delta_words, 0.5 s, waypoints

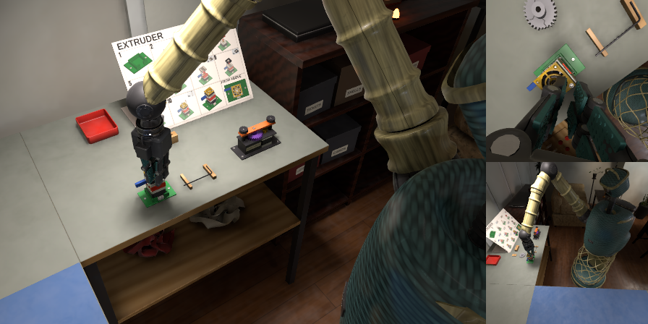R -202 793 793, -1 100 1, 92 1 -39, 14. Base. Camera 895, 2 68 73, 100 -2 0

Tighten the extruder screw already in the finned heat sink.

R right 16 away 3 ccw 67 B500500500
